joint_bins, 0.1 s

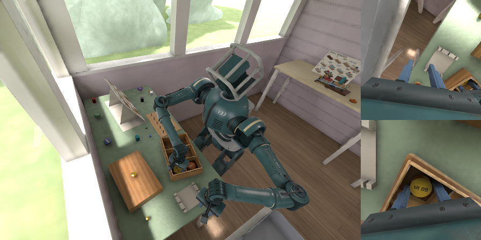R joints 91 -2 -108 88 -88 72 57, 385 82 25, 0 -1 -100, 54 -84 1, 57. L joints 94 74 -88 109 -87 95 52, 412 368 158, 1 -1 -100, 30 -95 1, 40. Torso joints 374. Base. Camera 685 484 949, -41 -59 -70, -86 51 8

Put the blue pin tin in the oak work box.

129 128 129 129 129 129 128 151 128 128 128 128 128 128 128 93 128 128 128 128
